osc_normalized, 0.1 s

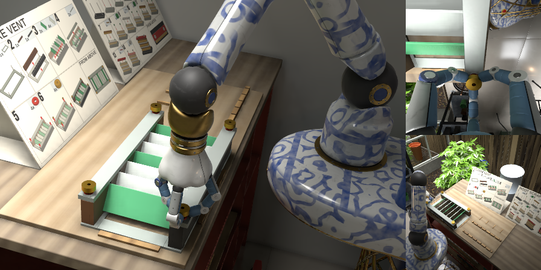R 341 358 84, 0 0 -100, -87 49 0, 20, tips 0 -18 131, 16 9 132, -15 9 131. Camera 147 1092 707, 19 -84 -51, -96 -28 9

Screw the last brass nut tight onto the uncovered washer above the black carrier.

[0.003, -0.001, -0.001, 0.000, 0.000, -0.349, 0.93, 0.000, 0.000, 0.000, 0.000, 0.000, 0.000, 0.000, 0.000, 0.000]
